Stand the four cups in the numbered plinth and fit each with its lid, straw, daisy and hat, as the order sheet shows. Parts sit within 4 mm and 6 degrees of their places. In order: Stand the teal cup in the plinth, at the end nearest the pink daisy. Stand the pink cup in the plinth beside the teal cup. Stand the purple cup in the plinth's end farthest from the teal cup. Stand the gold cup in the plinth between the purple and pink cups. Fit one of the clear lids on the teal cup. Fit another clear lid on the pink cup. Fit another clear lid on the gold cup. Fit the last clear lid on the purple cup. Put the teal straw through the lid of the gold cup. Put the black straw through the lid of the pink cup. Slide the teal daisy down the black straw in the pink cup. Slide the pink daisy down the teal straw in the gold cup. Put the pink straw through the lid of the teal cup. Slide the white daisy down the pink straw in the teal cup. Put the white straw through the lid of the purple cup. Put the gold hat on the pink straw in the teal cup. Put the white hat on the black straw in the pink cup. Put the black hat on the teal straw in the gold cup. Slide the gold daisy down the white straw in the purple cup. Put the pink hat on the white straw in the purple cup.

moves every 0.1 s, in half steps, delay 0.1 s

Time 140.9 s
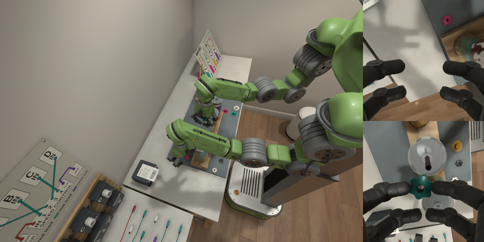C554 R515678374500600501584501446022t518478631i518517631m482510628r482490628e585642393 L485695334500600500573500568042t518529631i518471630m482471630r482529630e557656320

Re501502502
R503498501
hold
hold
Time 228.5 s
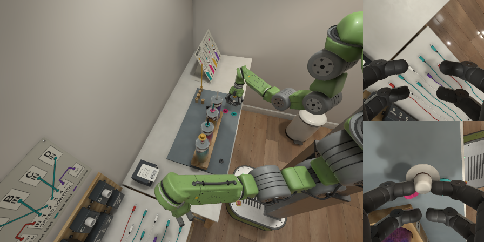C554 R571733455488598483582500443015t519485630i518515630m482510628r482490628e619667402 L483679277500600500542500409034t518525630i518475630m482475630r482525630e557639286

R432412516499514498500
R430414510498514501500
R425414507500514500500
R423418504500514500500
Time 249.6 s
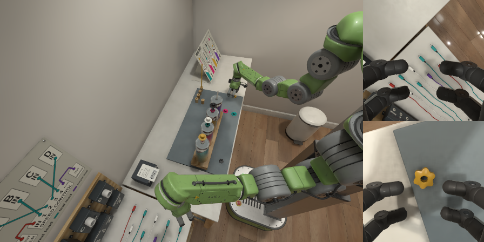C554 R583747489500600500446500416043t519471631i518530631m482529630r482471630e614666421 L483679277500600500542500409034t518525630i518475630m482475630r482525630e557639286

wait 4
R501498497
hold
hold
R501516497500506500500t500503500i500497500m500498501r500502501
R501532497500512500500t500509500i500491500m500492501r500508501
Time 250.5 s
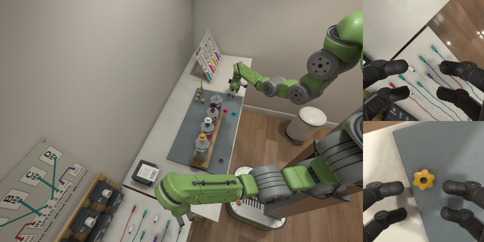C554 R583748489500600500446500416043t519471631i518530631m482529630r482471630e614666421 L483679277500600500542500409034t518525630i518475630m482475630r482525630e557639286

R501530497t500512499i500488499m500488500r500512500
R502518499t500510500i500488500m500488500r500512500
Rt500507500i500495500m500494500r500506500
Rt500493500i500499500m500500499r500501499
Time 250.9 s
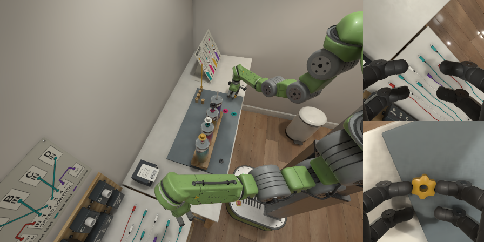C554 R583753489500600500442500419023t519481631i518520631m482519631r482480631e613667422 L483679277500600500542500409034t518525630i518475630m482475630r482525630e557639286

Rt500495498i500495497m500498498r500504497
Rt500497498i500494497m500497498r500505497
Rt500503499i500492498m500494498r500508497
Ri500495499
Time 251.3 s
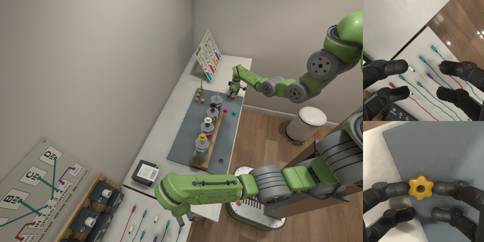C554 R583753489500600500442500419024t519477630i518517629m482516629r482481630e613667422 L483679277500600500542500409034t518525630i518475630m482475630r482525630e557639286

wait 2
Rt500503499
hold
R500500494
R500492494500502500500
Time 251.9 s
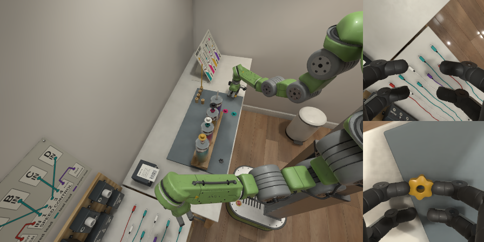C554 R583753490500600500441500419022t519478630i518516630m482511628r482483631e613667422 L483679277500600500542500409034t518525630i518475630m482475630r482525630e557639286

R497480490
R486460483500502500500
R474442477500502500500
R461428469500504500500
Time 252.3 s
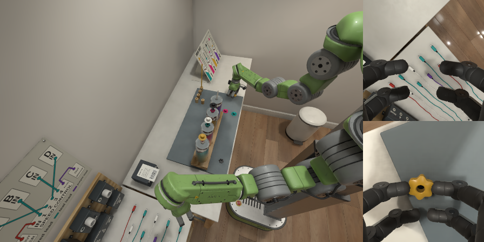C554 R580746487500600501440500420022t519478630i518517630m482511628r482488628e613667419 L483679277500600500543500409034t518525630i518475630m482475630r482525630e557639286

R452418461500504500500
R445412454498504501500
R443412453498504501500e484474482
R440412452497504499500e481468485 Le498500501
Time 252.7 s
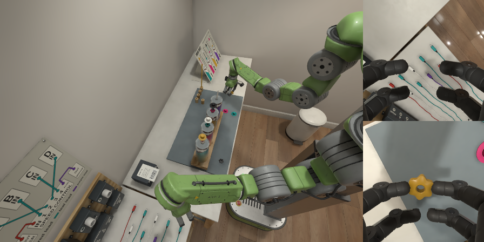C554 R570731479500600501438501422022t519478630i518517630m482511628r482489628e612665414 L483679277500600500543500409034t518525630i518475630m482475630r482525630e557639286

R442414451497504499500
R442416449498506501500
R439416448498506501500
R439416448498504501500
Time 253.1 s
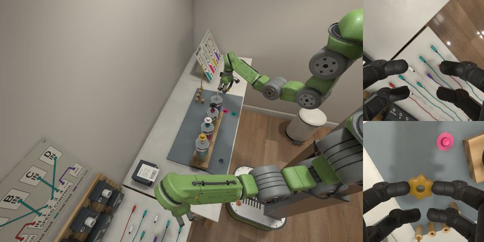C554 R558713469500600501435501424022t519478630i518517630m482511628r482489628e609659410 L483679277500600500542500409034t518525630i518475630m482475630r482525630e557639286

R441416447498504501500
R441416446497506499500
R442416443497506499500
R443420441498504501500
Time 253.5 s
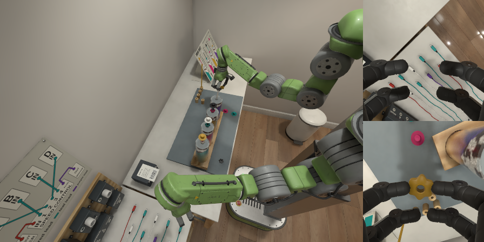C554 R545696458500600501432501426022t519478630i518517630m482511628r482489628e603653409 L483679277500600500542500409034t518525630i518475630m482475630r482525630e557639286

R448426437498504501500
R458436436
R468450441500502500500
R480468456500502500500
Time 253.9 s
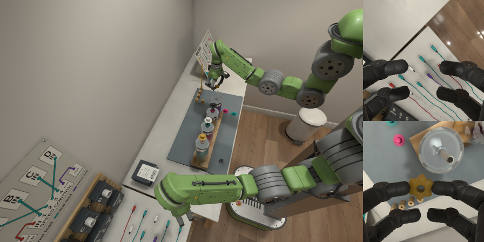C554 R534681444500600501430501428022t519478630i518517630m482511628r482489628e597643405 L483679277500600500542500409034t518525630i518475630m482475630r482525630e557639286

R489482472
R498492488
R501498497
R503498501498500501500
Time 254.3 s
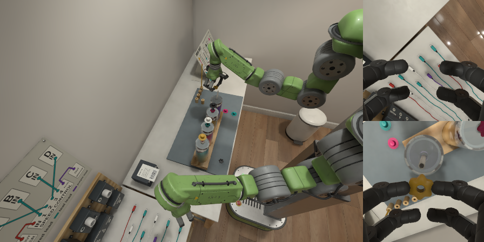C554 R532679440500600501430501429022t519478630i518517630m482511628r482489628e596641403 L483679277500600500542500409034t518525630i518475630m482475630r482525630e557639286

hold
R504498499
R511500490
R519502481
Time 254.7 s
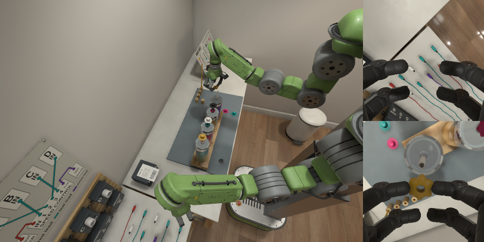C554 R532679440500600500430500429022t519478630i518517630m482511628r482489628e596641404 L483679277500600500542500409034t518525630i518475630m482475630r482525630e557639286

R520504479
R517506482
R511510490
R505514496
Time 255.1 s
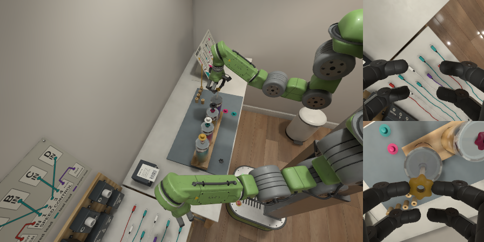C554 R536680436500600500430500429022t519478630i518517630m482511628r482489628e600643401 L483679277500600500542500409034t518525630i518475630m482475630r482525630e557639286

R500522500
R500530500
R500538500
R502546499
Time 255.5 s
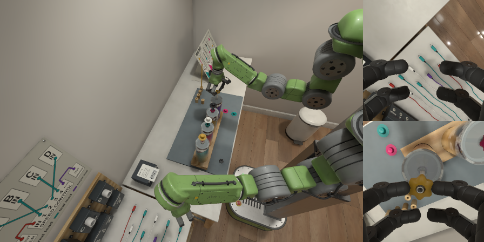C554 R536685436500600500430500429022t519478630i518517630m482511628r482489628e600646400 L483679277500600500542500409034t518525630i518475630m482475630r482525630e557639286

R502546499
R502540499
R502528499
R502518499
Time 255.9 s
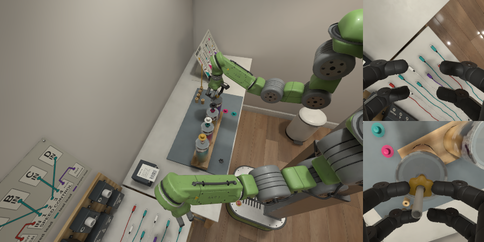C554 R535695435500600500430500429022t519478630i518517630m482511628r482489628e601654400 L483679277500600500542500409034t518525630i518475630m482475630r482525630e557639286

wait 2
R502498499
hold
Rt500502499
Rt500501500i500499500
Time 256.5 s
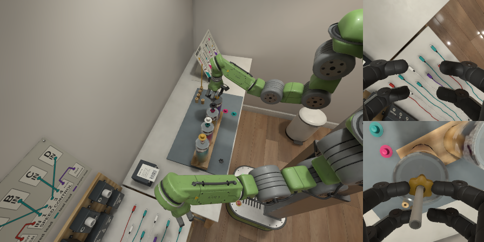C554 R535696435500600500430500429022t519478630i518516630m482511628r482489628e601655400 L483679277500600500542500409034t518525630i518475630m482475630r482525630e557639286

R503500501t500499500i500501500m500501500r500499500
Rt500499500m500502500r500498500
Rt500498499i500502499m500503500r500497500
Rt500497500i500503500m500503500r500497500
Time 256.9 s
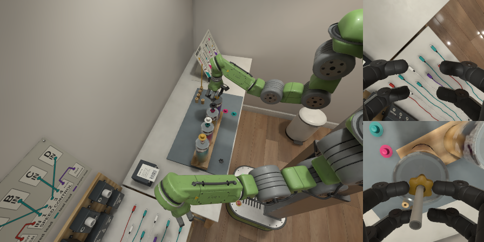C554 R535696435500600500430500429025t519477631i518518630m482512628r482488628e601655400 L483679277500600500542500409034t518525630i518475630m482475630r482525630e557639286

Rt500495500i500506500m500508501r500492501
Rt500497501i500506501m500510502r500490502
Rt499500500m500509502r500491502
Rt500502500i500503500m500506501r500494501
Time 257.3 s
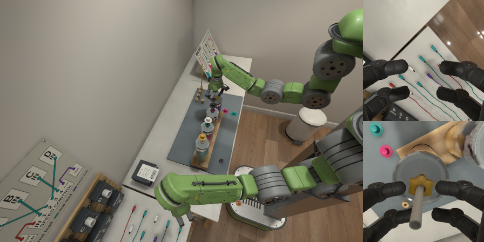C554 R535696435500600500430500429034t519472630i518523630m482519629r482481629e601655400 L483679277500600500542500409034t518525630i518475630m482475630r482525630e557639286

Rm500503501r500497501
Ri500501500
hold
Rm500501500r500499500
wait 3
R502498499
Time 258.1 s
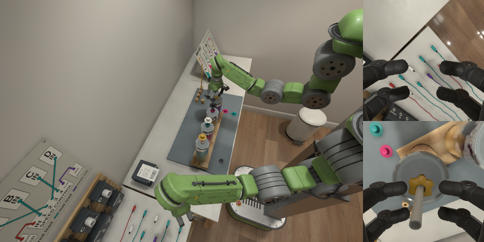C554 R535696435500600500430500429035t519474630i518525630m482526630r482474631e601655400 L483679277500600500542500409034t518525630i518475630m482475630r482525630e557639286

R502494499
R502486499
R502474499
R502452499
R504434501
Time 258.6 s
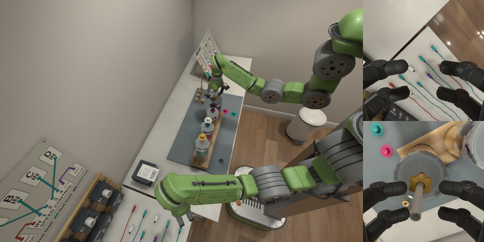C554 R535693435500600500430500429035t519474630i518525630m482526630r482474631e600653400 L483679277500600500542500409034t518525630i518475630m482475630r482525630e557639286

R504430501
R503442503500504500500
R502462520500512500500
R503482541499518498500e488474521 Le498502501
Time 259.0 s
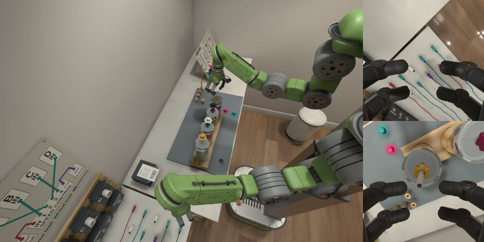C554 R535679436499600500428500430035t519474630i518525630m482526630r482474631e599643401 L483679277500600500542500409034t518525630i518475630m482475630r482525630e557639286

R510508564499524498500e486490530
R519530578500528500500e496502533
R530558574501530502500e510522524
R539576561501528502500
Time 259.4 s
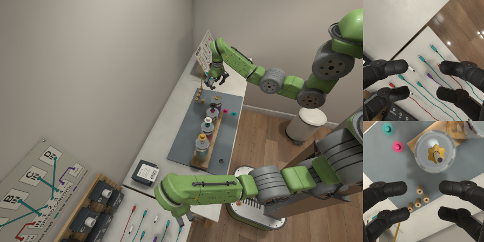C554 R537683449501600500417500444035t519474630i518525630m482526630r482474631e598642407 L483679277500600500543500409034t518525630i518475630m482475630r482525630e557640286

R549594543503526501500
R550596530503524501500
R550602520503524501500
R547604514500526500500
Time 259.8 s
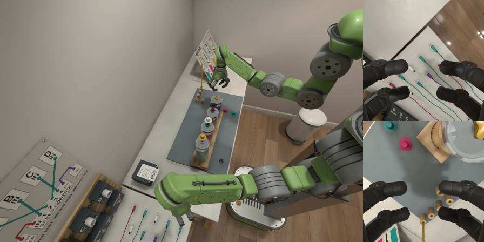C554 R545699458500600500409500459035t519474630i518525630m482526630r482474631e603652408 L483679277500600500543500409034t518525630i518475630m482475630r482525630e557640286

R544608505500530500500
R539608498503532501500
R537608490503530501500
R537604484501524502500
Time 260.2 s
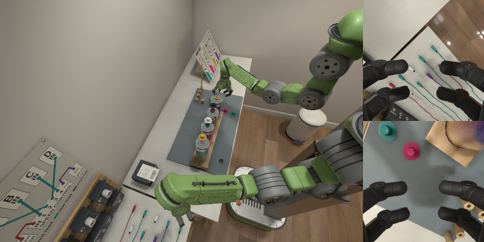C554 R554722460500600500402500479035t519474630i518525630m482526630r482474631e609664405 L483679277500600500543500409034t518525630i518475630m482475630r482525630e557640286

R534592481500518500500
R528576483502512499500
R522554489503506501500
R515534493501504502500
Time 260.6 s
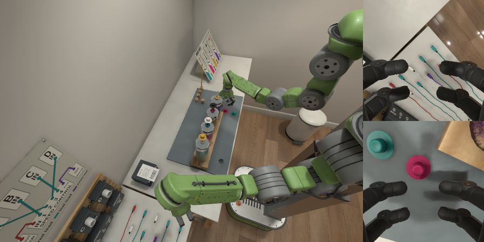C554 R561741456501600499400501493035t519474630i518525630m482526630r482474631e613671401 L483679277500600500542500409034t518525630i518475630m482475630r482525630e557640286

R508514498
hold
hold
hold
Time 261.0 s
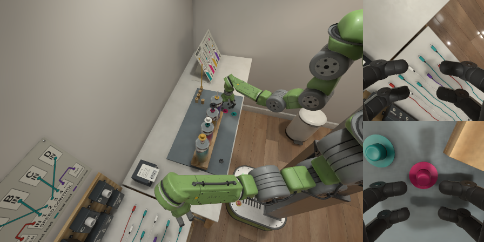C554 R562746456500600500400500494035t519474630i518525630m482526630r482474631e615673400 L483679277500600500542500409034t518525630i518475630m482475630r482525630e557640286

R501514497t500506500i500495500m500495500r500506500e499516498
R501530496t500512500i500489500m500489500r500511500
R501528496i500488500m500488500r500512500
R499516498t500508500i500495500m500493500r500505500
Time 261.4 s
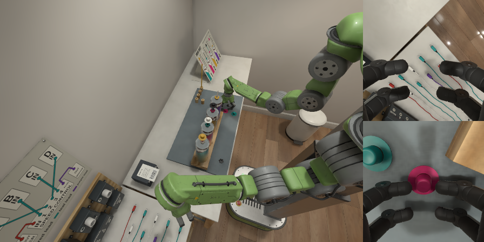C554 R562750455500600500400500494021t519482631i518519631m482519631r482481631e615675400 L483679277500600500542500409034t518525630i518475630m482475630r482525630e556640286

Rt500501500i500495500m500495500r500505500
R504504499t500495499i500497499m500499499r500502499
Rt500497498i500494496m500497497r500504497
Ri500495497
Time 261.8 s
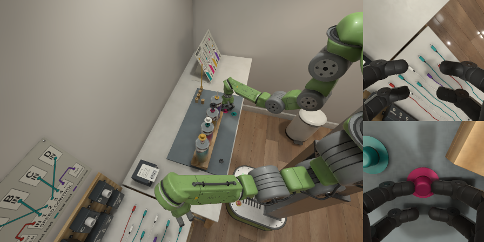C554 R562752455500600500400500494017t519482630i518515631m482513630r482487630e615675400 L483679277500600500542500409034t518525630i518475630m482475630r482525630e556640286

Rt500504498i500494498m500495498r500505498
Rt500504499m500496500
Rr500503500
Rt500504499
